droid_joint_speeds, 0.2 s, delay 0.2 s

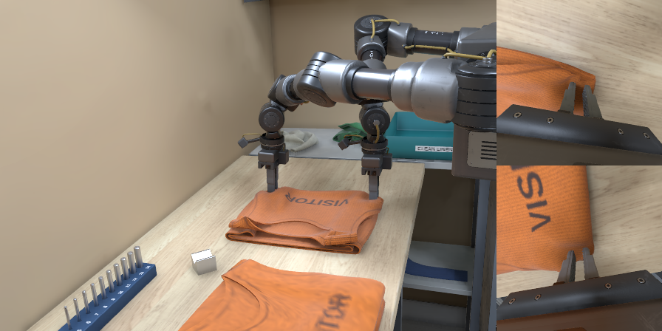R joints 100 0 -115 120 -63 -4 16, 368 -37 935, 0 1 -100, 20 -98 -1, 15. L joints 93 -17 -132 36 -63 32 -18, 653 15 935, 5 2 -100, 20 -98 -1, 15. Torso joints 788. Base. Camera -75 1183 1470, 54 -78 -32, -84 -54 -8

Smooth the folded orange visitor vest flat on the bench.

[0.00, 0.01, 0.00, 0.01, 0.00, 0.00, 0.00, 0.86, 0.01, 0.01, 0.01, 0.02, -0.01, -0.01, 0.00, 0.86, -0.004, 0.000, 0.000, 0.00]
